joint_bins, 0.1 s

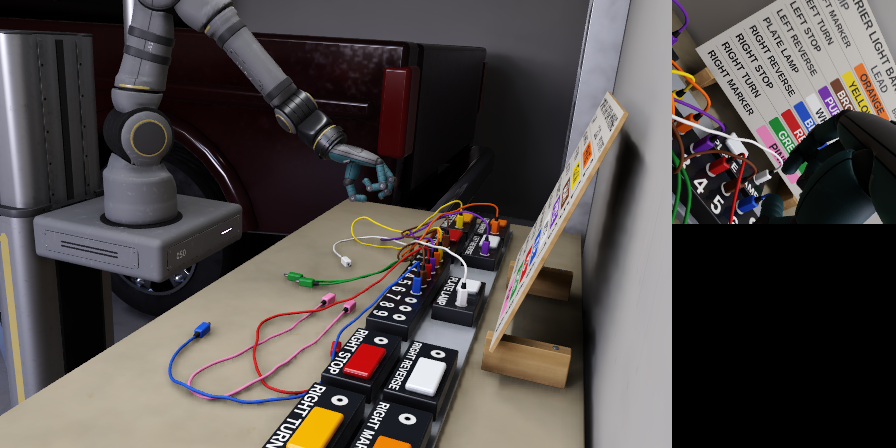R joints -57 4 -36 134 69 -25 -61, 487 92 162, 33 -19 -92, 94 6 33, 11, tips 15 22 90, 14 56 91, 5 37 62. Torso joints 566. Base. Camera 777 -897 432, -33 90 -29, 93 36 6

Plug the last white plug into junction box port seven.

122 133 134 130 129 122 115 36 128 128 128 128 128 128 128 128 128 128 128 128 128
